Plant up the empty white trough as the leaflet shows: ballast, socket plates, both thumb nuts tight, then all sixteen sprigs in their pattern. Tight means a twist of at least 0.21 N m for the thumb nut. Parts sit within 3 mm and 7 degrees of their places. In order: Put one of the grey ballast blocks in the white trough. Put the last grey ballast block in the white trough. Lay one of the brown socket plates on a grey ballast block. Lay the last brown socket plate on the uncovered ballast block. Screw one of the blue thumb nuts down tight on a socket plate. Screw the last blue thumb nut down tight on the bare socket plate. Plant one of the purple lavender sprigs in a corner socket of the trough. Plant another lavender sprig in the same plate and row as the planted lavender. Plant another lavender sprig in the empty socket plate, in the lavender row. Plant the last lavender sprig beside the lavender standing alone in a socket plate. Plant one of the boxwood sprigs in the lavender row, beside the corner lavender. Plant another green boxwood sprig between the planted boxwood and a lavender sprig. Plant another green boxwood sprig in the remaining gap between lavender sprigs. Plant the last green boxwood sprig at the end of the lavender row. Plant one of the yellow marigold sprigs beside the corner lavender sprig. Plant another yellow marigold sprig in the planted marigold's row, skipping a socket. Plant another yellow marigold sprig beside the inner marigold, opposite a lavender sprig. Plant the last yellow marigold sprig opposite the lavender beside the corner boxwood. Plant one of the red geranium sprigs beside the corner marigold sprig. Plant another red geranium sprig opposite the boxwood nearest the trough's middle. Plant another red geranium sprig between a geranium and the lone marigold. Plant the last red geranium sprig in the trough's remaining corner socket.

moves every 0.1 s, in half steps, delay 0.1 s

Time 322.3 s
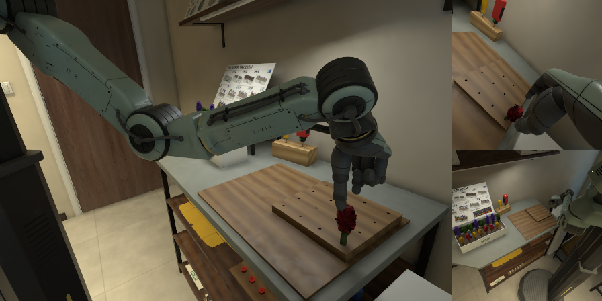C522 R562572356500600500574500567035t520519649i520593650m508552590r487549580e464533363

R500518500t500506500i500496500
R498534500
R498542500502500500500t500505500i500496500
R498540500t500505500i500496500
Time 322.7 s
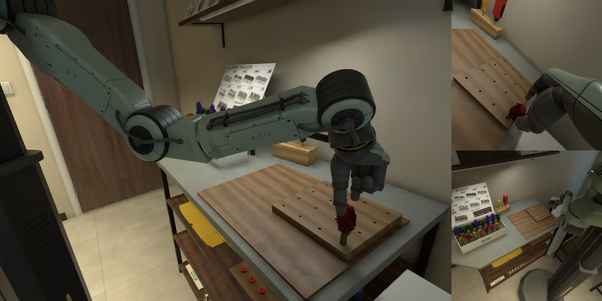C522 R562578356500600500574500567028t520524649i520589650m508552590r487549580e463534363

R498532500i500496500
R500520500t500505499i500496500
Rt500505499i500496500
Rt499500500i499500500
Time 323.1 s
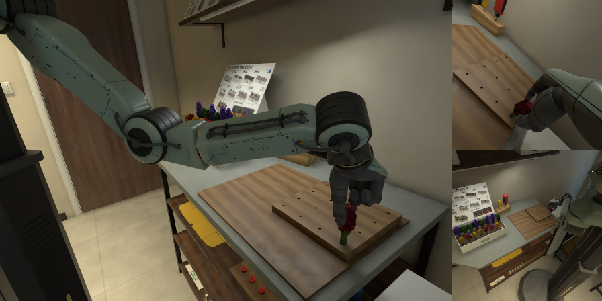C522 R561583356500600501574500567022t520528649i520586650m508552590r487549580e463535363

Rt500504499i500495499m500500499r500500499
R500500500t500509498i501490498m500499496r500500496
Rt501512497i502487497
Rm500500496r500500496
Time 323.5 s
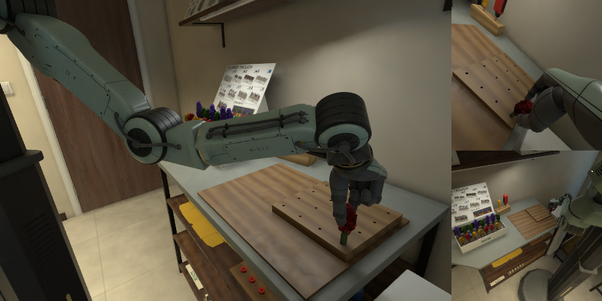C522 R561584356500600500574500567019t520530648i520584650m508552586r487549576e463535363

R500494500t501512498m500500496r500500497
R500472500m500500496r500500497
R500448500m500500496r500501497
R498428500m500500496r500501497
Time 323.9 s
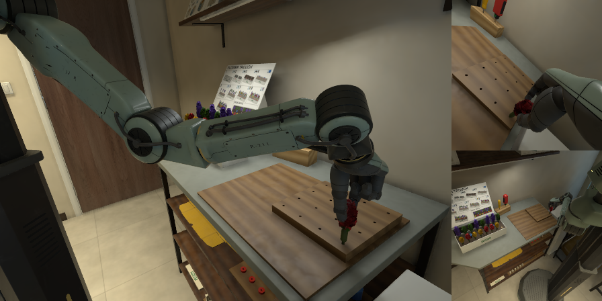C522 R562579356500600500574500567019t520530649i520584649m508552582r487549573e463535363

R496422507
R480434538m500501497r500501497
R464452574
R452474600
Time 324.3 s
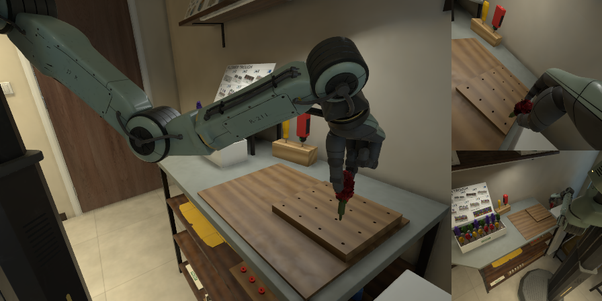C522 R557563364501600500574499567020t520530649i520584649m508553577r487551569e462537367

R444490612m500501498r500501499
R441498617500500502500
R441498617
R441498617
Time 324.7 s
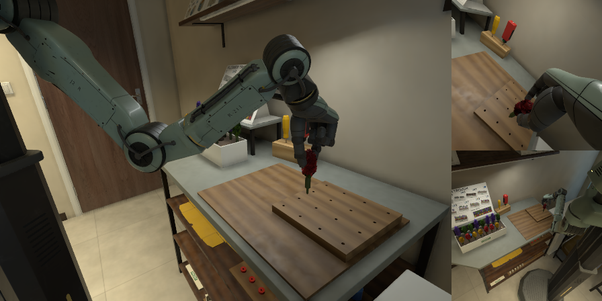C522 R545561389501600500575499566020t520530649i520584649m508554576r487551568e453548380

R441498617
R441496617
R441496617
R443496614
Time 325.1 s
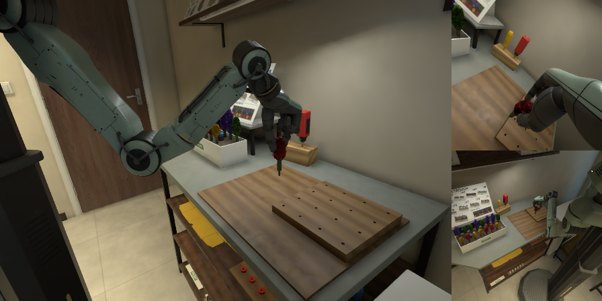C522 R534560412501600500575500566020t520530649i520584649m508554575r487551568e446553389

R442496612
R443496614
R443496614
R443496614
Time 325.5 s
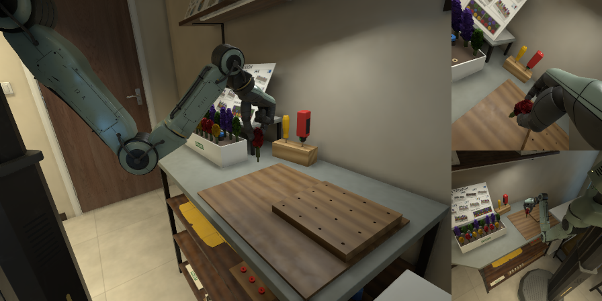C522 R519559441500600500575500567020t520530649i520584649m508554575r487551568e436558402

R443494614
R442494612
R442496612
R443496614
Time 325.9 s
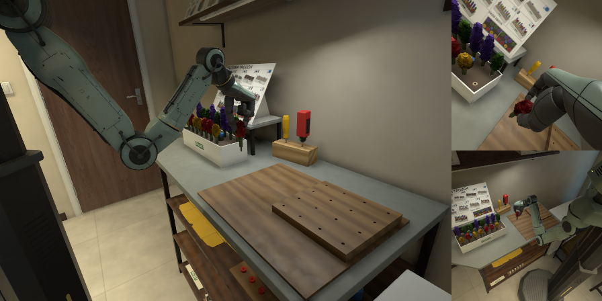C522 R508558463500600500575500567020t520530649i520584649m508554575r487551568e432558410

R445494614
R446494609
R448496603
R461506577
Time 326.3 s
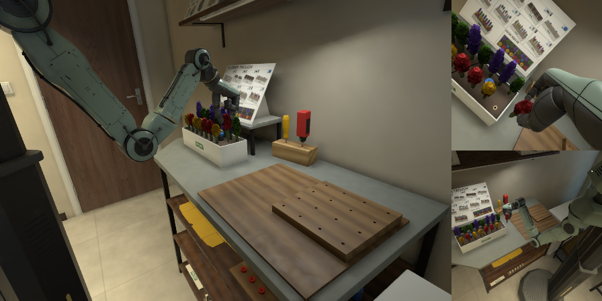C522 R496557488500600500575500567020t520530649i520584649m508554575r487551568e428557421

R476514545
R490512519
hold
R500500500500500500500
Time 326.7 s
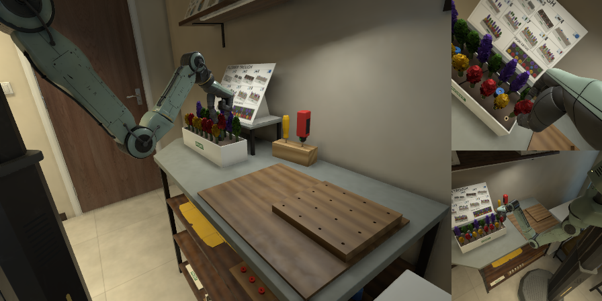C522 R491559497500600500574500567020t520530649i520584649m508554575r487551568e426556426

hold
hold
R500510498
R500520498
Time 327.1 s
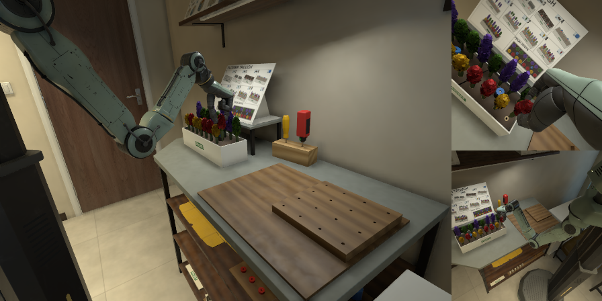C522 R491560498500600499575500567020t520530649i520584649m508554575r487551568e425557426

R500522498
R500520500
R500518500
R500516500
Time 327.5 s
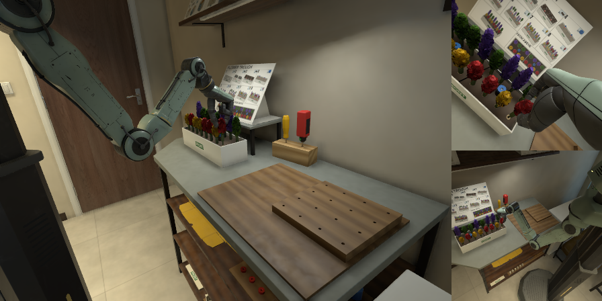C522 R491565497500600499574500567020t520530649i520584649m508554575r487551568e423558424

R500510500
hold
hold
hold
R500510500
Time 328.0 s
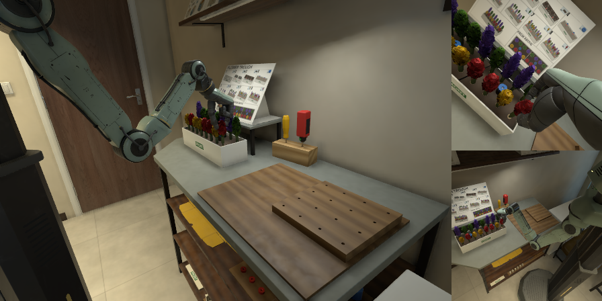C522 R491566497500600500575500567020t520530649i520584649m508554575r487551568e423558423

R500520500
R500518498
R500512500
R500506500
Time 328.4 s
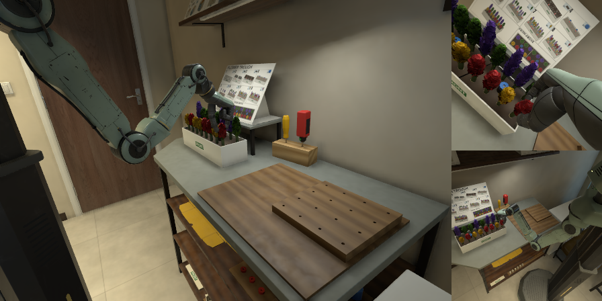C522 R491570497500600500575500567020t520530649i520584649m508554575r487551568e422559422

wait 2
Rt501506499i501494499
R500498500t500501500i500499500
Rt500499500i500501500
hold
Rt500499500i500501500
R500496500t500499500i500501500
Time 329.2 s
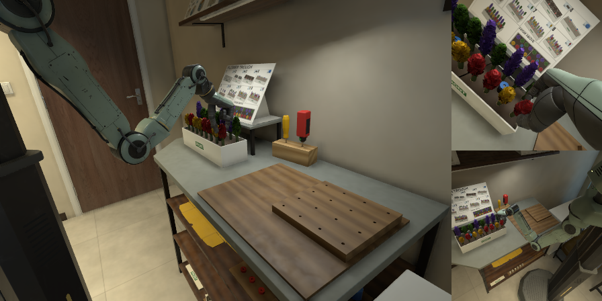C522 R491570497500600500575500567023t520528649i520586650m508554575r487551568e422559422

R500478500t500495500i500505500m500500501r500500501
R500456500t500492500i500508500m500499506r500498505
R504438491501500498500i500506500m500498509r500499506
R513432476503500495500i500502500m500498509r500499507
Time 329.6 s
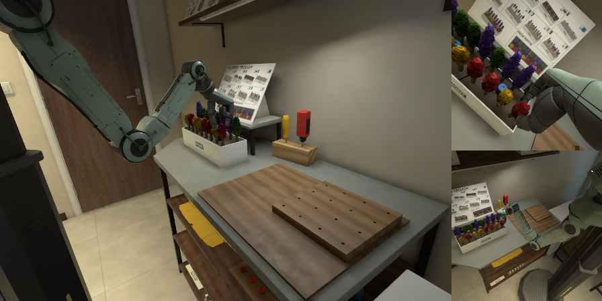C522 R491565497500600500575500567030t519523649i520591650m508553577r487551570e423558424

R530442452508500492500m500500507r500499506
R543458428514500489500m500501505r500498505
R545468420513500487500r500499503
R542474426511500487500
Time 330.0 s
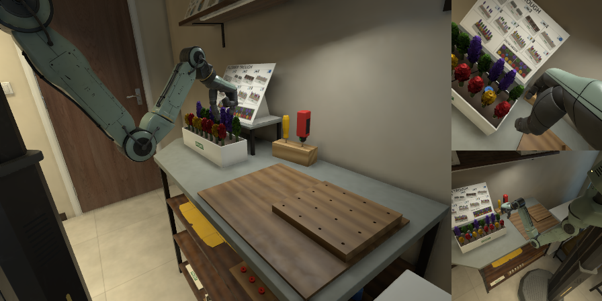C522 R497552487507600506574491566034t519519649i520593650m508552588r487549578e427558420

R532484443510500489500r500500501
R522490462506500492500
R512494481
hold
